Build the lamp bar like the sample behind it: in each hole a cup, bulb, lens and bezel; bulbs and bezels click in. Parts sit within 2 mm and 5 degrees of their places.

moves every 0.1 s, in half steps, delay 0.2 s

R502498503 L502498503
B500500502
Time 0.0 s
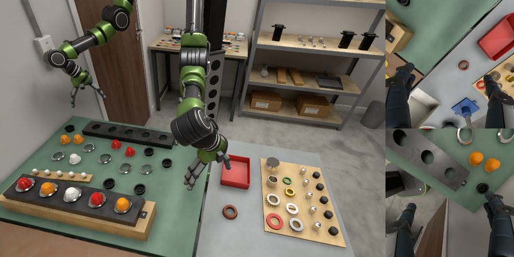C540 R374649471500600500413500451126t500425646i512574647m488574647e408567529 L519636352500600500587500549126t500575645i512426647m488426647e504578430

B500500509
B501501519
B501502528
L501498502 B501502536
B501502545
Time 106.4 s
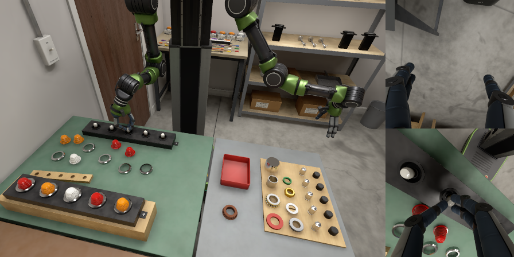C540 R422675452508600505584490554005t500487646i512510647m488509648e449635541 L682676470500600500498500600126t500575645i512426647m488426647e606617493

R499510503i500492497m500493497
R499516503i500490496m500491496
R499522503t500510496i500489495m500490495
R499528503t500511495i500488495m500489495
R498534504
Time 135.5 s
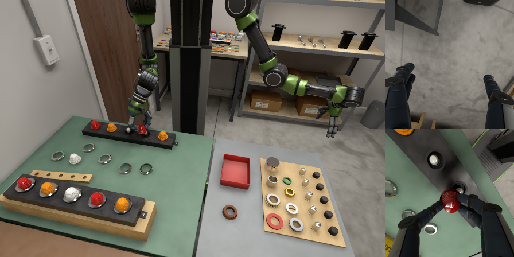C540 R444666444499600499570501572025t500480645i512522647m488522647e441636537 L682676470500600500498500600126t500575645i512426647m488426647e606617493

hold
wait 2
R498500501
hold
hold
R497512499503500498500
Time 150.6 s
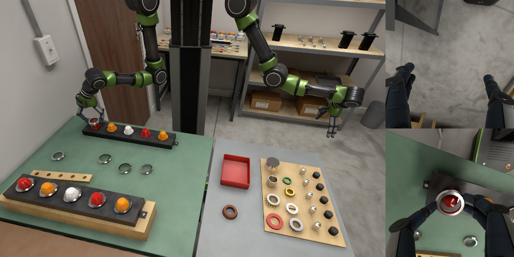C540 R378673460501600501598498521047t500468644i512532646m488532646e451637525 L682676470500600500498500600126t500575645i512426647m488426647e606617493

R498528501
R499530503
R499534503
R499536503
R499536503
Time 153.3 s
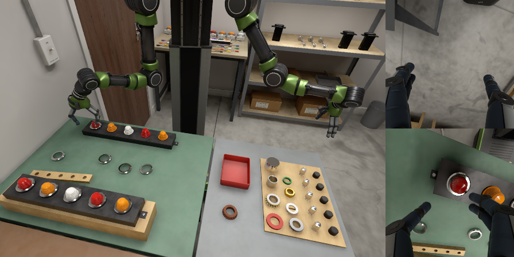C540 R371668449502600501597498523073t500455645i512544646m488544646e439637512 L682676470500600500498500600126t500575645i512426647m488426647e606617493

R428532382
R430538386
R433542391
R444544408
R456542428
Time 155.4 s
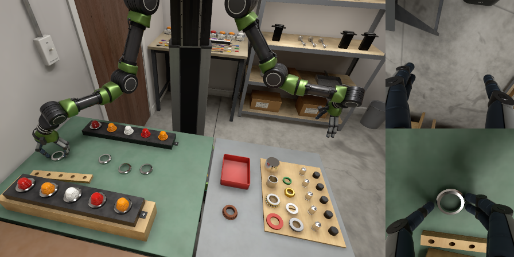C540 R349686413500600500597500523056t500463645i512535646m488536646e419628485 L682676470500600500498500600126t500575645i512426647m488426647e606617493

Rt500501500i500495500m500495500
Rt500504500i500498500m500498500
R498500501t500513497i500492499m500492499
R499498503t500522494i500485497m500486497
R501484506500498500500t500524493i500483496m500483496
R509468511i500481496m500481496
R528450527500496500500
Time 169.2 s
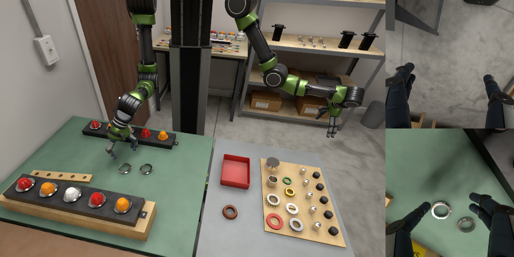C540 R429676409500600501574499567073t500454646i512545647m488545647e444637505 L682676470500600500498500600126t500575645i512426647m488426647e606617493

R503518477
hold
hold
hold
R498500501500500500500
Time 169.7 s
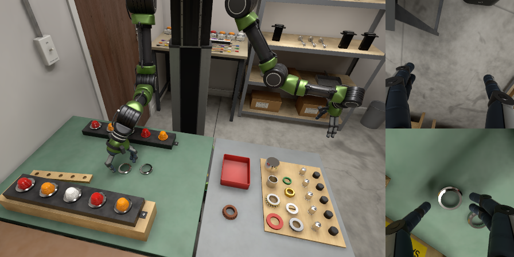C540 R431682398500600500572500570073t500454646i512545647m488545647e444635496 L682676470500600500498500600126t500575645i512426647m488426647e606617493

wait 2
R498508504t500505500i500495500m500495500
R498518504
R498524504t500505500i500495500m500495500
R498524501t500505500i500495500m500495500
R498518501t500505500i500495500m500495500
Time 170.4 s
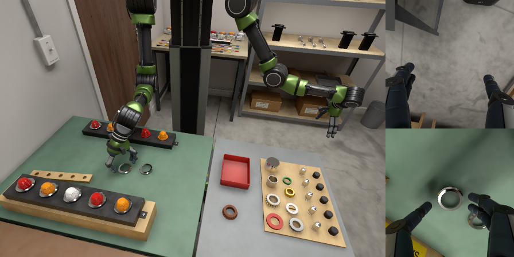C540 R431683398500600500572500570066t500458646i512541647m488541647e444635496 L682676470500600500498500600126t500575645i512426647m488426647e606617493

R498514501t500505500i500495500m500495500
Rt500505500i500495500m500495500
Rt500505500i500495500m500495500
Rt500505500i500495500m500495500
Rt500504499i500497499m500497499
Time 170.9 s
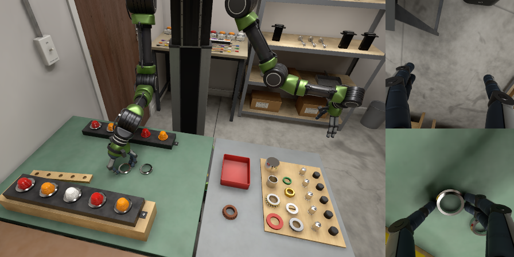C540 R431687398500600500572500570053t500465646i512535647m488535647e444635496 L682676470500600500498500600126t500575645i512426647m488426647e606617493

Rt500513497i500491498m500491498
R499498503t500521494i500484497m500485497
R500484504t500523493i500482496m500482496
R502466511t500523493i500481496m500481496
R507444531
R512432554
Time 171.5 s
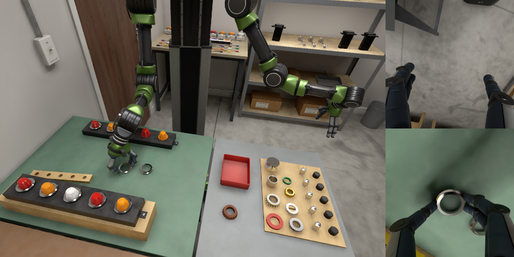C540 R431685398500600500572500570047t500469645i512533646m488533646e444635497 L682676470500600500498500600126t500575645i512426647m488426647e606617493

R519430582
R525436599500498500500
R529448613
R532456618
R533466623
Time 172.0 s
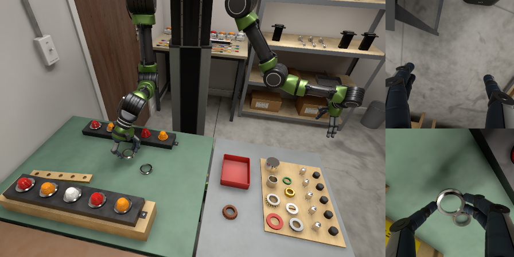C540 R436672413500600499571501570047t500469645i512533646m488533646e444637510 L682676470500600500498500600126t500575645i512426647m488426647e606617493

R534472625
R531480624
R531488620
R526498601502498499500
R520508579
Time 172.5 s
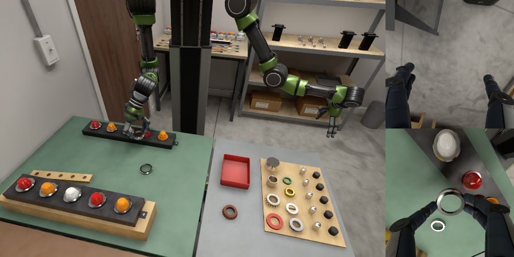C540 R442667435500600499571501570047t500469645i512533646m488533646e443637527 L682676470500600500498500600126t500575645i512426647m488426647e606617493

R512512551
R505512527
hold
hold
hold
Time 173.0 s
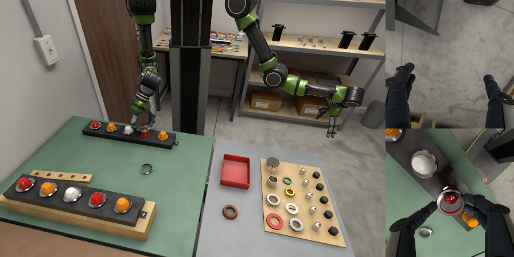C540 R446668448500600500570500571047t500469645i512533646m488533646e438635541 L682676470500600500498500600126t500575645i512426647m488426647e606617493

hold
R498514501502500499500
R497526499501500497500
R497540499
R497544502
R497542502
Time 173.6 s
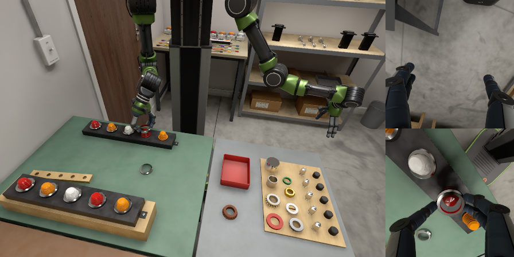C540 R446672448501600501570499571047t500469645i512533646m488533646e438634542 L682676470500600500498500600126t500575645i512426647m488426647e606617493

R497534502
R498530501
R499530503
R499532503
R499536503
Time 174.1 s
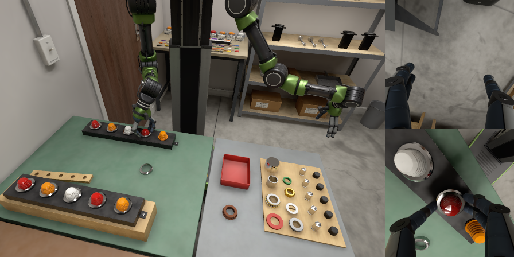C540 R445679448501600500570499571047t500469645i512533646m488533646e438634544 L682676470500600500498500600126t500575645i512426647m488426647e606617493

R499536503
R497532502
R497520502
R497508502
R497500502
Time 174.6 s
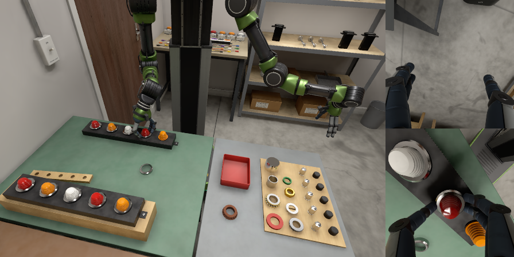C540 R446680448502600500570499571047t500468644i512533646m488533646e438634544 L682676471500600500498500600126t500575645i512426647m488426647e606617493

R497494502
R498492501
hold
hold
hold
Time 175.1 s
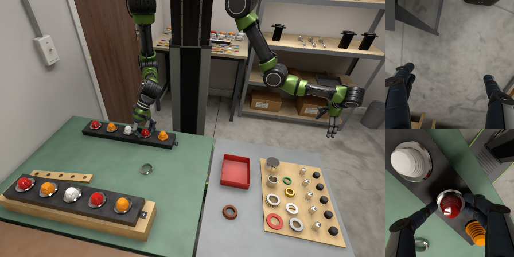C540 R445679448501600501570499571047t500469644i512533647m488533646e438634543 L682676470500600500498500600126t500575645i512426647m488426647e606618493

R499498503t500516496i500485497m500486497
R498500501500498500500t500506499i500495499m500495499
Rt500499500i500501500m500501500
R498496501500498500500t500498500i500502500m500502500
R498482501500498500500t500497500i500503500m500503500
R499462498500496500500t500497500i500504500m500504500
R502442485500494500500t500489501i500510500m500510500
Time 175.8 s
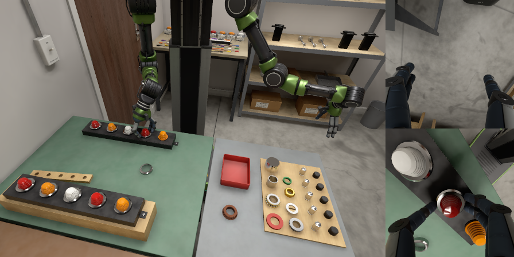C540 R445678448501600501570499572052t500466644i512536647m488535647e438634543 L682676470500600500498500600126t500575645i512426647m488426647e606617493

R504432465500492500500t500489501i500508500
R511448430498492501500
R517474401500492500500
R522500382500490500500
R523516372500490500500
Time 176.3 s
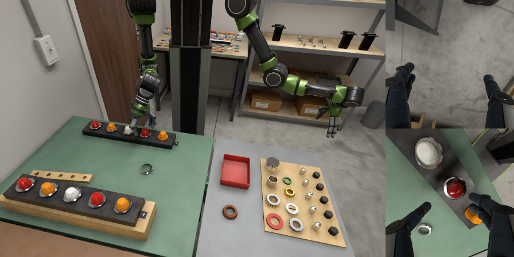C540 R447668438501600500566499575073t500455645i512544647m488545647e441637532 L682676470500600500498500600126t500575645i512426647m488426647e606617493

R523526372498490501500
R524532373498490501500
R522538379498490501500
R521544384497490499500
R516544404497492499500
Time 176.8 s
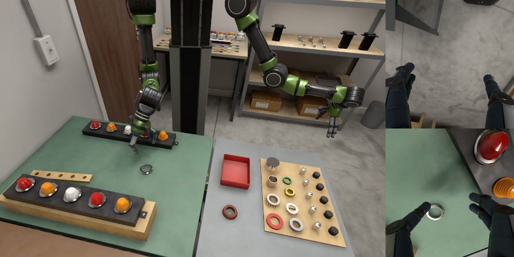C540 R452673413500600501561499579073t500454645i512544647m488545647e446637509 L682676470500600500498500600126t500575645i512426647m488426647e606617493

R514542426497492499500
R506532456
R502520480
R499510494
hold
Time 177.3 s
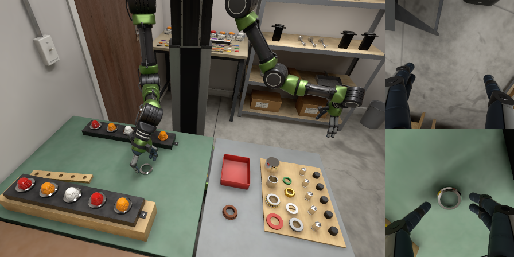C540 R455681398500600500557500582073t500454645i512544647m488545647e448635497 L682676470500600500498500600126t500575645i512426647m488426647e606618493

hold
hold
R499508503t500504500i500496500m500496500
R499518503t500505500i500495500m500495500
R499524503t500505500i500495500m500495500
R499524503t500505500i500495500m500495500
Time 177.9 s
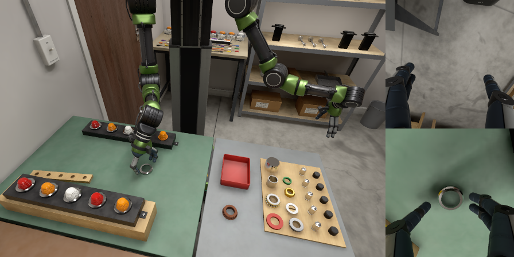C540 R455682398500600500557500582070t500456645i512543647m488543647e448635497 L682676470500600500498500600126t500575645i512426647m488426647e606617493

R499518503t500505500i500495500m500495500
R498512501t500505500i500495500m500495500
R497508502t500505500i500495500m500495500
Rt500505500i500495500m500495500
Rt500505500i500495500m500495500
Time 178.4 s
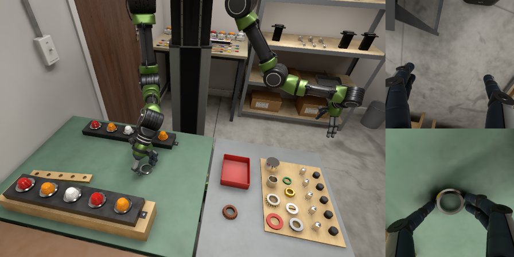C540 R455686398500600500557500582055t500464645i512536647m488536647e448635497 L682676470500600500498500600126t500575645i512426647m488426647e606617493

R499500503t500501500i500499500m500499500
Rt500509498i500493499m500494499
R499496503t500518495i500487497m500487497
R499480505t500524493i500481496m500482496
R501460513
R508438537i500480495m500481495
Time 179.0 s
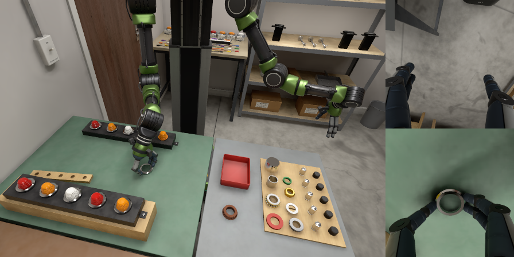C540 R455686398500600500557500582048t500468645i512534647m488533646e448635497 L682676470500600500498500600126t500575645i512426647m488426647e606617493

R518424564
R526424592500498500500m500481496
R532432614
R533446627
R534458634
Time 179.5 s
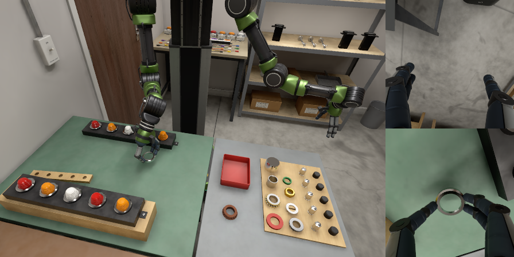C540 R459673411500600499556500583047t500468645i512533646m488532646e447637507 L682676470500600500498500600126t500575645i512426647m488426647e606617493

R535470635
R536480633
R530494615
R524504593502498499500
R515510559
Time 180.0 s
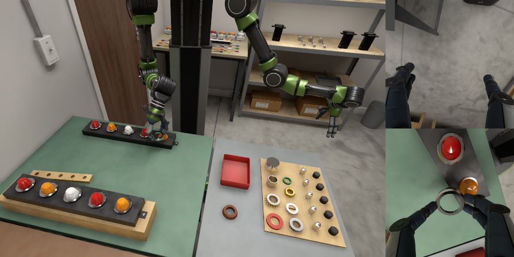C540 R466667434500600499556501583047t500468645i512533646m488532647e442638522 L682676470500600500498500600126t500575645i512426647m488426647e606617493

R507510531
R502508511
hold
hold
hold
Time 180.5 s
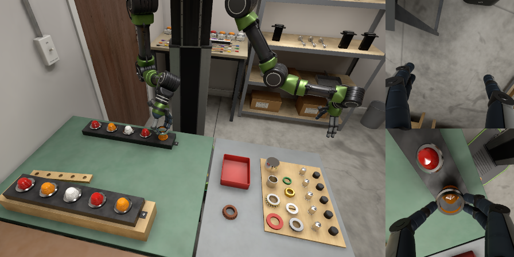C540 R469668444500600500555500583047t500468645i512533646m488532647e437637530 L682676470500600500498500600126t500575645i512426647m488426647e606617493

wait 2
R498512501
R498526501502500499500
R498540501
R498544501
R498540501
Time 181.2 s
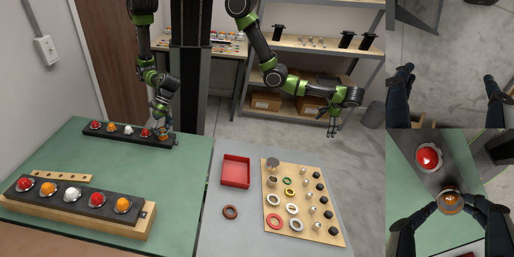C540 R469671444500600501555499583047t500468645i512533646m488532647e437637531 L682676470500600500498500600126t500575645i512426647m488426647e606617493

R498532501
R498528501
R498528501
R498534501
R498536501
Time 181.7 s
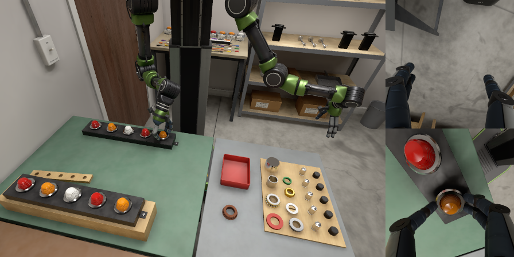C540 R469678443501600501555499583047t500468645i512533646m488532647e436636532 L682676470500600500498500600126t500575645i512426647m488426647e606617493

R498536501
R497532502
R497520502
R497508502
R497500502
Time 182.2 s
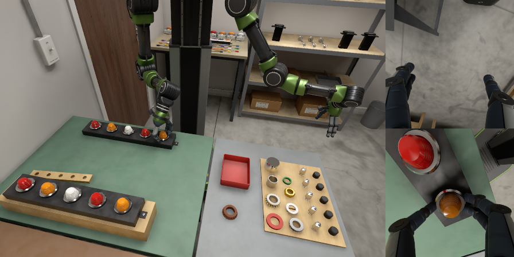C540 R469680443501600500555499583048t500468644i512533645m488532646e436636532 L682676471500600500498500600126t500575645i512426647m488426647e606617493

R497494502
R498494504
R499494503
R499496503
hold
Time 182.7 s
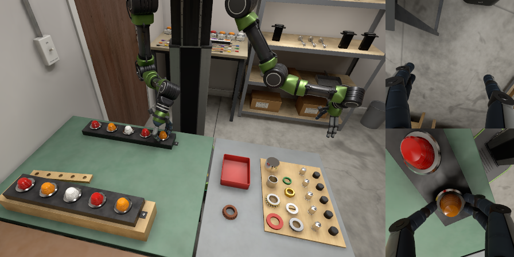C540 R469679443501600501555499583047t500468644i512533646m488532646e436636532 L682676470500600500498500600126t500575645i512426647m488426647e606618493

hold
hold
R498486501
R498474501
R498460501499500498500
R497452502498500497500
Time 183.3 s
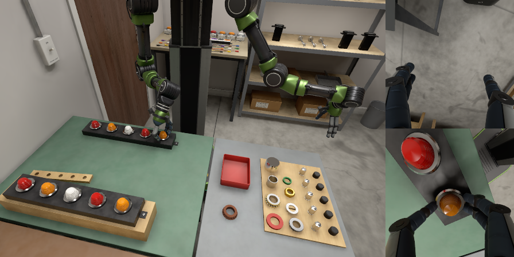C540 R469678444501600501555499583047t500468644i512533646m488532647e436636532 L682676470500600500498500600126t500575645i512426647m488426647e606617493

R497454502
R497462502498500497500
R498476501
hold
hold
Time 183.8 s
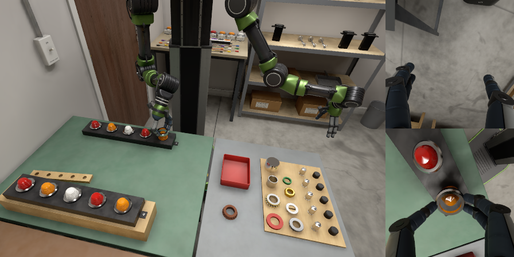C540 R469670444502600500555499583047t500468644i512533646m488532647e437636531 L682676470500600500498500600126t500575645i512426647m488426647e606617493

hold
hold
R498512504
R498528504
R498542504
R498546501
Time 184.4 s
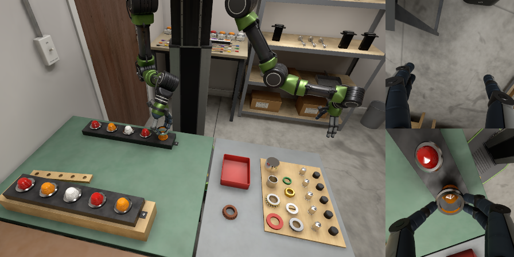C540 R469669443503600500555499583047t500468644i512533646m488532647e436636532 L682676470500600500498500600126t500575645i512426647m488426647e606617493

R498540501
R498534501
R498530501
R498530504
R499534503
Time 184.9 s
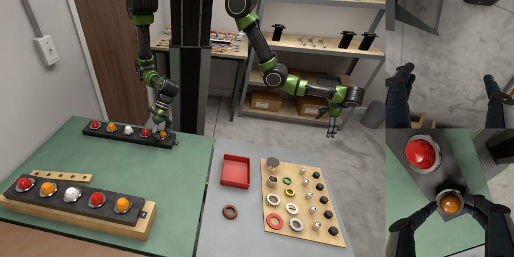C540 R469677443503600500555499583047t500468644i512533646m488532647e436636533 L682676470500600500498500600126t500575645i512426647m488426647e606617493

R499540503
R498540501
R497536502
R497524502
R497508502
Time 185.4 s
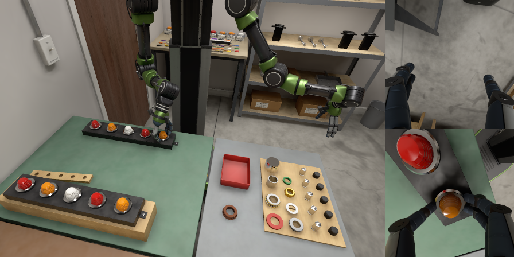C540 R469680443503600499555500583048t500468644i512533645m488532646e436636533 L682676471500600500498500600126t500575645i512426647m488426647e606617493

R497500502
R497494502
R498494504
hold
hold
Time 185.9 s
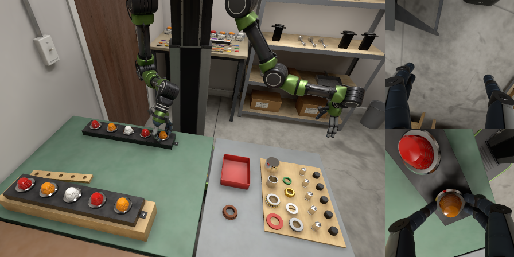C540 R469679443503600500555499583048t500468644i512533646m488532646e436636533 L682676470500600500498500600126t500575645i512426647m488426647e606618493

hold
R498498501
hold
hold
R498488501
R498474501
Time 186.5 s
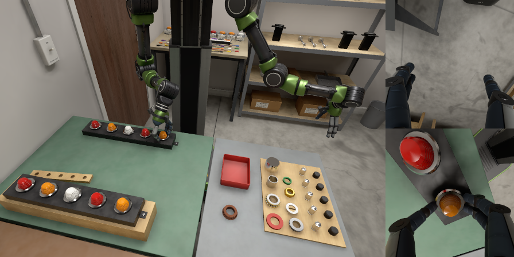C540 R469679444503600500555499583047t500468644i512533646m488532646e436636533 L682676470500600500498500600126t500575645i512426647m488426647e606617493

R498458501
R498450501
R499454503
R499462503
R499476503
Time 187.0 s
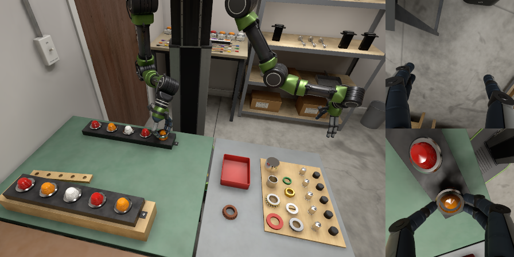C540 R469671443503600500555499583047t500468644i512533646m488532647e436636532 L682676470500600500498500600126t500575645i512426647m488426647e606617493

hold
hold
hold
hold
R498512501
R497526499
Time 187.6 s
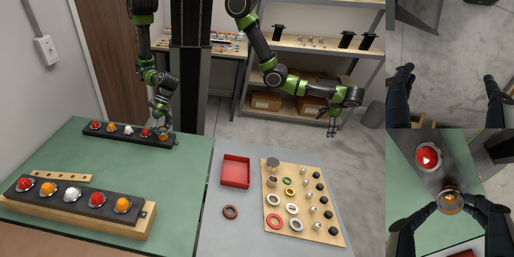C540 R469668444503600500555499583047t500468644i512533646m488532646e437636531 L682676470500600500498500600126t500575645i512426647m488426647e606617493

R497540502
R497546502
R497542502
R498534501
R498530501
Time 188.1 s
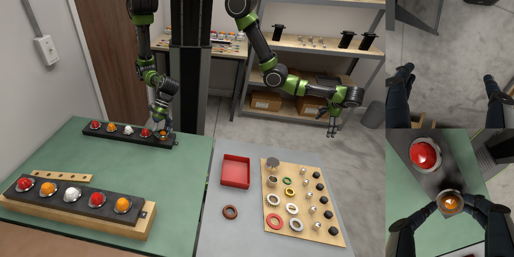C540 R469675443503600500555499583047t500468644i512533646m488532647e436636533 L682676470500600500498500600126t500575645i512426647m488426647e606617493

R499530503
R499534503
R498540501
R497540502
hold
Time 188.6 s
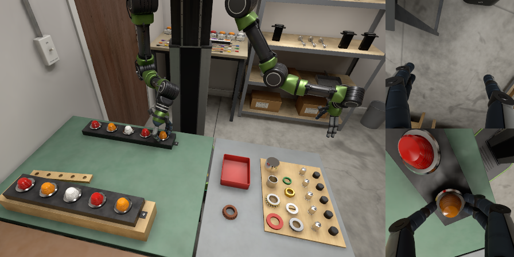C540 R469679443503600499555499583048t500468644i512533646m488532646e436636533 L682676471500600500498500600126t500575645i512426647m488426647e606617493

R497538502
hold
hold
R498522504
R498508504
